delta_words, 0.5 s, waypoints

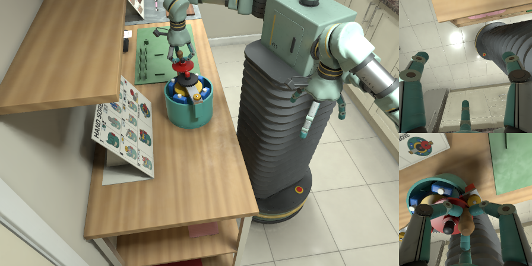R -99 693 1020, -2 100 2, 66 0 75, 15, tips 0 -15 131, 14 7 132, -14 8 131. L 311 592 582, 0 100 0, -47 0 88, 142, tips 0 82 147, 71 -41 147, -71 -41 147. Base. Camera 1780, -2 75 66, 100 3 0

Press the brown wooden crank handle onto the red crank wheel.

R down 3 close 15t500513492i481488483m519490485 L right 0 tipaway 0t500500500i500500500m500500500 B500500500
